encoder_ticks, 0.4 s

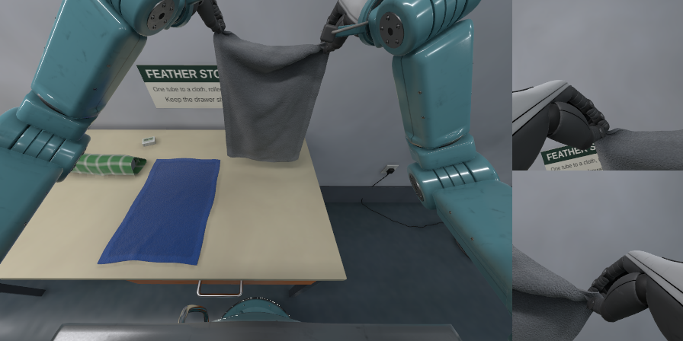R joints 73 23 -31 112 15 -91 43, 609 -160 1268, 64 10 -76, 77 -9 63, 0, tips 14 43 122, 21 58 126, 4 56 124. L joints 88 23 -49 107 21 -87 75, 612 80 1301, 64 -33 -69, -77 -27 -58, 0, tips 12 -47 121, 21 -50 124, 5 -56 125. Torso joints 320. Base. Head 0 49. Camera 142 0 1373, 66 0 -75, 0 -100 0
2883,2307,1697,3326,2221,1018,2542,0,14,43,122,21,58,126,4,56,124,3049,2312,1493,3263,2287,1063,2904,0,12,-47,121,21,-50,124,5,-56,125,320,0,0,2048,2049,2603

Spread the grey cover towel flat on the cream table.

2882,2307,1697,3327,2221,1018,2542,0,19,69,109,20,36,115,5,48,120,3049,2312,1494,3264,2286,1064,2904,0,19,-69,109,20,-36,116,5,-45,120,320,0,0,2048,2050,2603
